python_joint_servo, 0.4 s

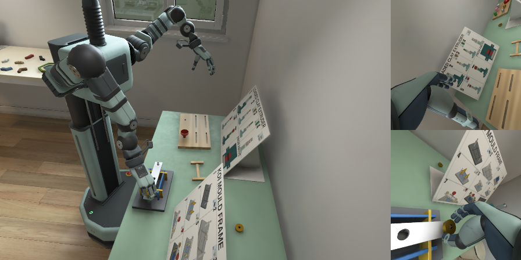R joints 127 17 9 122 28 31 19, 467 -282 89, 0 0 -100, 90 -44 0, 34, tips 13 15 104, 20 62 105, 5 63 105, -9 34 56. L joints 167 69 48 135 77 -6 -29, 400 299 330, 0 0 -100, -100 0 0, 81, tips 13 10 103, 18 -89 104, 3 -89 105, -11 -90 102. Torso joints 766. Base. Camera 826 -723 792, -32 73 -60, 90 43 6
right.servo_j([2.217, 0.299, 0.150, 2.138, 0.491, 0.544, 0.330])
right.gripper.move(0.034)
right.move_thumb(0.013, 0.015, 0.104)
right.move_index(0.020, 0.062, 0.105)
right.move_middle(0.005, 0.063, 0.105)
right.move_ring(-0.009, 0.034, 0.056)
left.servo_j([2.908, 1.202, 0.832, 2.352, 1.349, -0.106, -0.498])
left.gripper.move(0.081)
left.move_thumb(0.013, 0.010, 0.103)
left.move_index(0.018, -0.089, 0.104)
left.move_middle(0.003, -0.089, 0.105)
left.move_ring(-0.011, -0.090, 0.102)
torso.move(0.766)
base.move(0.000, 0.000, 0.000)

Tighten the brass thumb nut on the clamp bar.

right.servo_j([2.289, 0.553, -0.100, 2.082, -0.187, 0.364, -0.804])
right.move_thumb(0.013, 0.016, 0.104)
right.move_ring(-0.009, 0.034, 0.055)
left.servo_j([2.907, 1.199, 0.832, 2.349, 1.349, -0.108, -0.499])
torso.move(0.765)
